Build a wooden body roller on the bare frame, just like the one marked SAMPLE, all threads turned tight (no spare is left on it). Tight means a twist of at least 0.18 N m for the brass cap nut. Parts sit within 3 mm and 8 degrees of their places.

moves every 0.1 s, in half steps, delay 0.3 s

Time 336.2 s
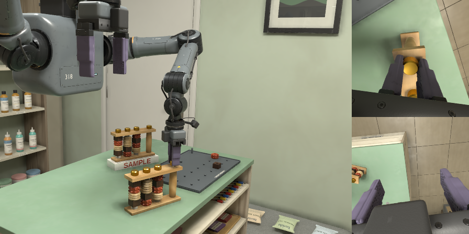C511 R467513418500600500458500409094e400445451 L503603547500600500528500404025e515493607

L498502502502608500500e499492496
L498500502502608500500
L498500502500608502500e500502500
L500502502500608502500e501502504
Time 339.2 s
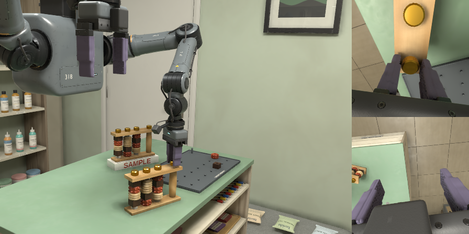C511 R467513418500600500458500409094e400445451 L503603547500600500447500585033e514488605

L500500500500398500500
L500500500500398500500
L500500500500400500500
L500500500502400500500
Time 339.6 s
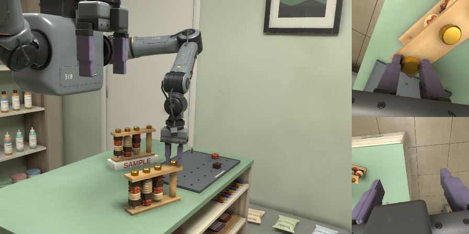C511 R467513418500600500458500409094e400445451 L503603547500600500401500512033e515493608

L500500500502398500500e501518504
L500500500500398500500
L500502500500398500500
L500500500500398500500
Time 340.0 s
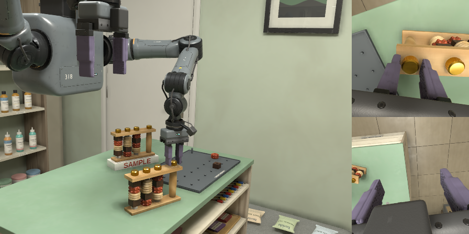C511 R467513418500600500458500409094e400445451 L503603547500600500415499447033e516499611

L500500498500398498500
L500500500502400500500e500516500
L500500500500400500500e500496498
L500500500500398500500e500492498
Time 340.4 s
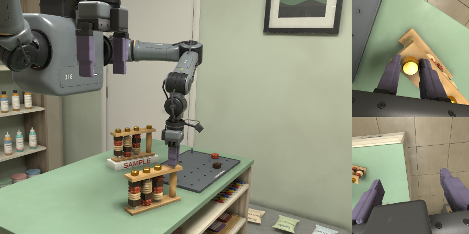C511 R467513418500600500458500409094e400445451 L503603547500600499488499401033e516504613

L500500500500398500500
L500500500500398500500e500496498
L500500500500398500500
L500500500500398500500e500506498
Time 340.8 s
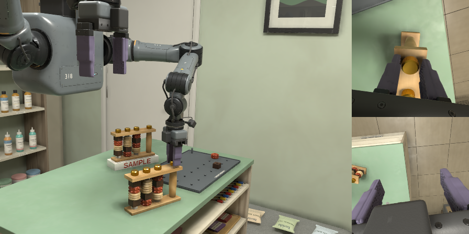C511 R467513418500600500458500409094e400445451 L503603547500600500561500421033e516505613

L498502502500398500500e501494496
L500498500500400500500
L502500500500398500500e500512500
L500502500500398500500
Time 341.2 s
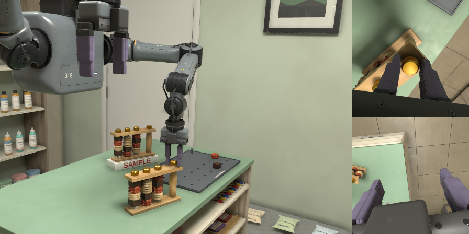C511 R467513418500600500458500409094e400444451 L503603547500600500599500488033e516506613

L500500500500422500500
L500500500500464500500
L500500500500492500500
hold
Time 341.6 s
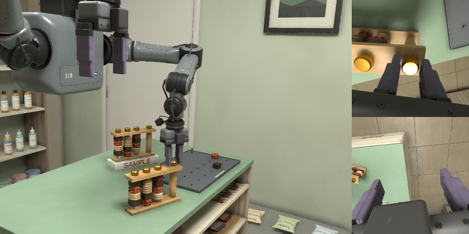C511 R467513418500600500458500409094e400444451 L503603547500600500584500554033e516508613

L500500500500500500467
hold
hold
hold
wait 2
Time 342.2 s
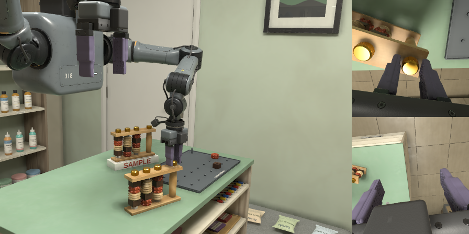C511 R467513418500600500458500409094e400444451 L503603547500600500568500574033e516509614

hold
hold
L500500500500510500500
L500500500500524500500
L500502500500550500500e501486496
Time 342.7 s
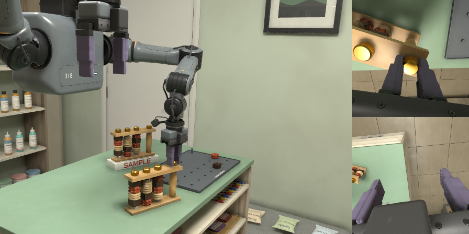C511 R467513418500600500458500409094e400444451 L503603547500600500568500574025e516509614

L500502500500584500500
L500502500500602500500
L500502500500608500500e499478492
L500502500500608500500
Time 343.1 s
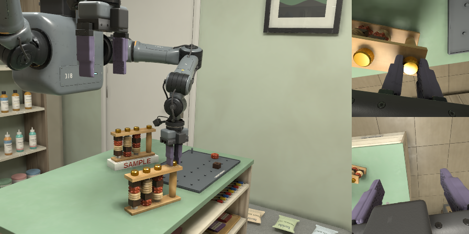C511 R467513418500600500458500409094e400445451 L503603547500600500582500558025e516507613

L500502500500608500500
L500502500500608500500e498472488
L498500500500608500500
L498500500500608500500
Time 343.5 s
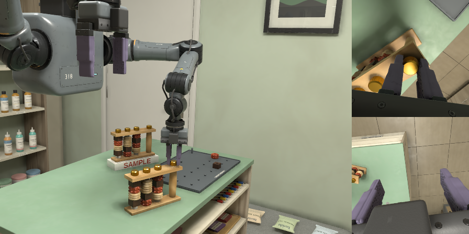C511 R467513418500600500458500409094e400445451 L503603547500600500598500481025e516503612

L498500500500610500500
L500500500500608500500e496474487
L500500500500608500500
L498500500500610500500
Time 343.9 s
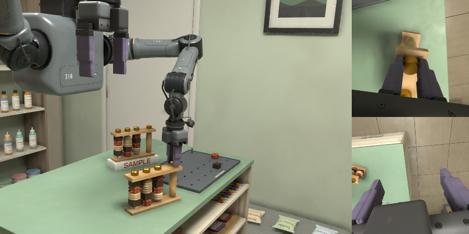C511 R467513418500600500458500409094e400445451 L503603547500600500552500414025e516497610

L498500500500610500500e492470483
L498500500500608500500
L500500500500608500500
L500500500500608500500e498490498
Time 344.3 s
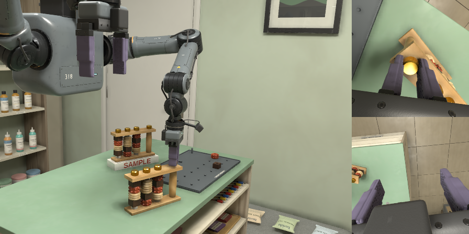C511 R467513418500600500458500409094e400445451 L503603547500600500471500404025e515492607

L500500502500608500500
L500500500500608500500e501500504
L500500500500608500500
L500500500500608500500e502506502
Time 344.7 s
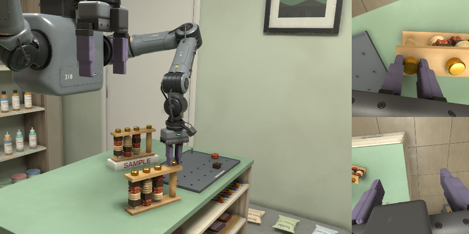C511 R467513418500600500458500409094e400445451 L503603547500600500409500458025e513487604

L500500502500608500500
L500500502500608502500e501502504
L500500500500608500500
L500500500500608500500
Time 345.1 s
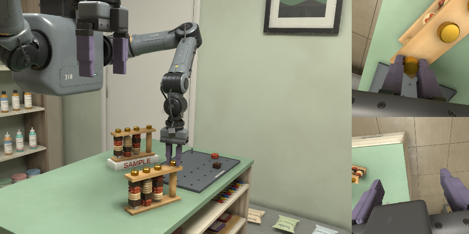C511 R467512418500600500458500409094e400445451 L503603547500600500408500539025e513487604

L500500500500610500500
L500500500500584500500
L500500500500540500500
hold
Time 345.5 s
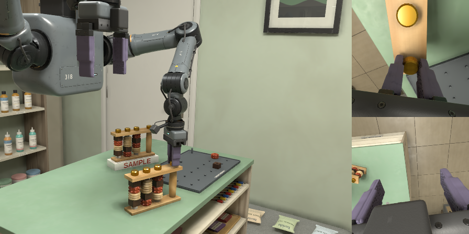C511 R467513418500600500458500409094e400445451 L503603547500600500466500594025e513485603

hold
L500500500500498500510
L500500500500500500508
L500500500500500500500
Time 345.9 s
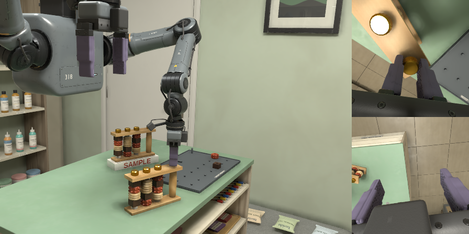C511 R467513418500600500458500409094e400445451 L503603547500600500505500600025e512483601

hold
L500500500500492500500
L500500500500456500500
L500500500500418500500
L500500500500402500500
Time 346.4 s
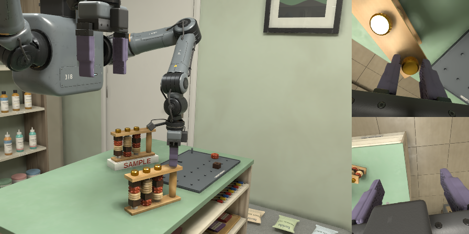C511 R467513418500600500458500409094e400445451 L503603547500600500504500600033e512483601

L500500500500398500500
L500500500500398500500
L500500502502400500500
L500500500500398500500e504518511
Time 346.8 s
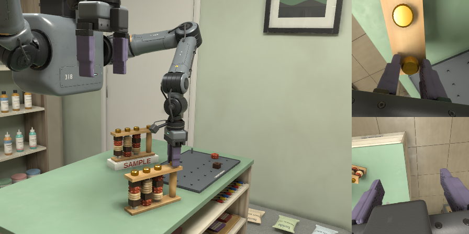C511 R467513418500600500458500409094e400445451 L503603547500600500454500589033e513487604

L500500498500398500500
L500500500500398500500
L500500500500398498500
L500500500500398500500
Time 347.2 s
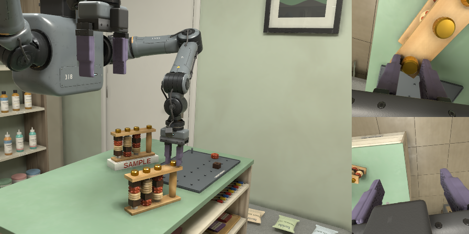C511 R467513418500600500458500409094e400445451 L503603547500600500405500530033e515492607

L500500500500398500500
L500500500500398500500e501518506
L500502500500400500500
L500500500500400500500
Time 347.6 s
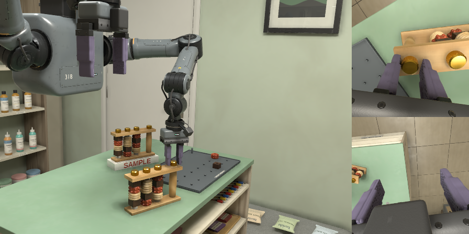C511 R467513418500600500458500409094e400445451 L503603547500600500412500453033e516498610

L500500500500398500500
L500500500500398500500
L500500500502398500500e500516500
Re500500502 L500500500502398500500e499494494
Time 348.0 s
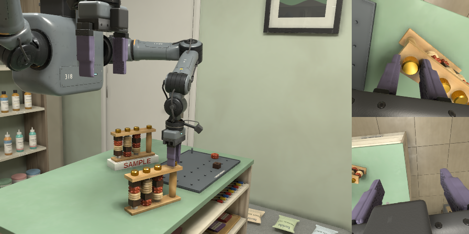C511 R467513418500600500458500409094e400445451 L503603547500600500470500405033e516503612

L500500498500398500500e501494496
L500500500500398500500
Re500498500 L500500502500398500500e500498500
L500500500500400500500e501492496
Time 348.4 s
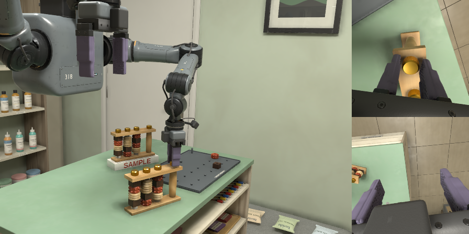C511 R467513418500600500458500409094e400445451 L503603547500600500547500412033e516506613

L500500498500398500500e501500496
L500502502500398500500e500496498
L500500500500398500500
L500500500500398500500e500514502
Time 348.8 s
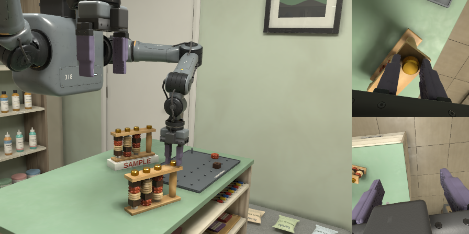C511 R467512418500600500458500409094e400445452 L503603547500600500595500470033e516505613

Re502508502 L498502502500406500500
L500498500500442500500
hold
L502498498500498500500
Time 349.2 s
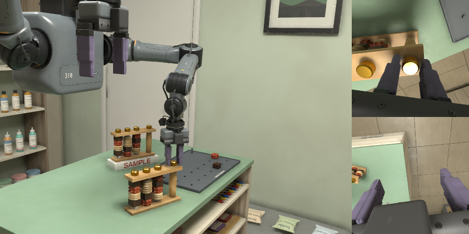C511 R467513418500600500458500409094e400444451 L503604547500600500588500547033e516507613

L500502500500500500467
hold
L500500500
hold
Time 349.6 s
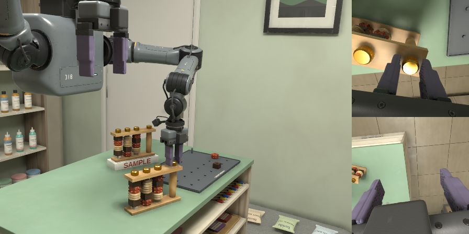C511 R467512418500600500458500409094e400445451 L503603547500600500574500568033e516509614

hold
hold
L500500500500502500500
L500502500500516500500
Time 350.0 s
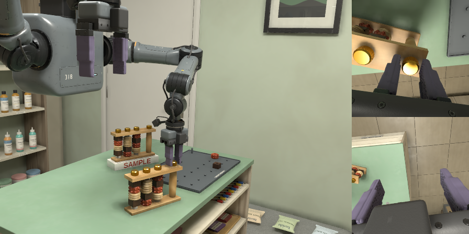C511 R467513418500600500458500409094e400445451 L503603547500600500574500568026e516509614

L500502500500536500500e501488492
Re500500500 L500502500500568500500
L500502500500596500500
L500502500500606500500
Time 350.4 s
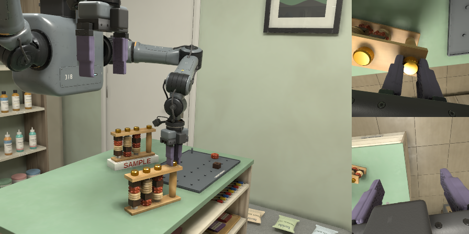C511 R467513418500600500458500409094e400445451 L503603547500600500577500564025e516509614

L500502500500608500500
L500502500500608500500e499480492
L500502500500608500500
L498502500500608500500e498472488
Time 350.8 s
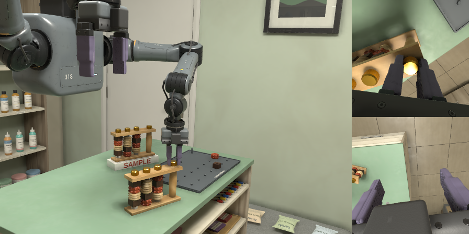C511 R467513418500600500458500409094e400445451 L503603547500600500600500504025e516504612

L498502500500608500500
L498502500500608500500
L498502500500608500500
L498502500500608500500e494470485
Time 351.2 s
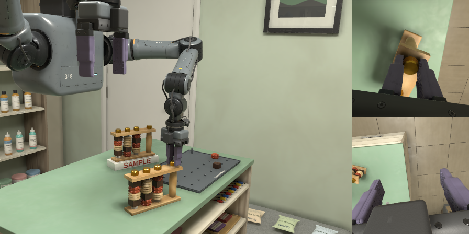C511 R467513418500600500458500409094e400445451 L503603547500600500570500429025e516499610

L498502500500608500500
L498502500500608500500
L498502500500608500500
L498502502500608500500e492470485
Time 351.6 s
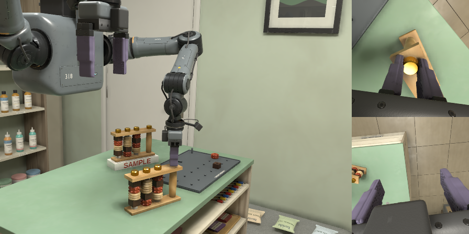C511 R467513418500600500458500409094e400445451 L503604547500600500495500400025e515493607

L498502502500608500500e497488493
L498500502500608500500
L500500502500606500500e501504504
L500500500502608500500
